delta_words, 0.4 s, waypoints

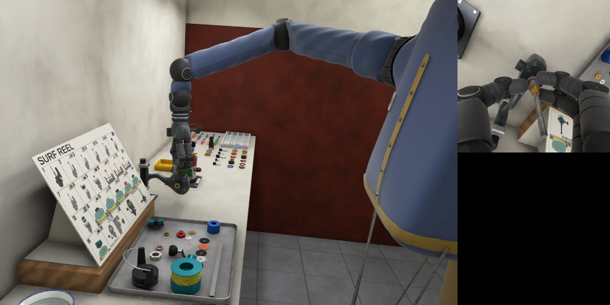R -154 435 1285, 4 100 -8, 44 -9 -89, 12, tips 0 -20 159, 15 13 160, -15 15 161. Base. Camera 578, 2 27 96, 100 -7 0

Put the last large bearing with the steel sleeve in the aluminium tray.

R left 1 up 16 tipaway 0 close 12t500504498i500498499m500495497 B500500500
